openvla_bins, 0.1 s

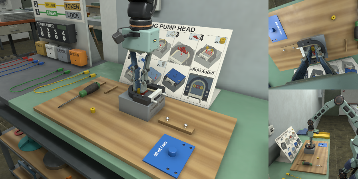R 19 -15 639, 0 89 46, -82 -26 51, 15. Base. Camera 1191, 0 -89 -45

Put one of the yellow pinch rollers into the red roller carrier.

128 130 130 128 128 128 17 128 128 128
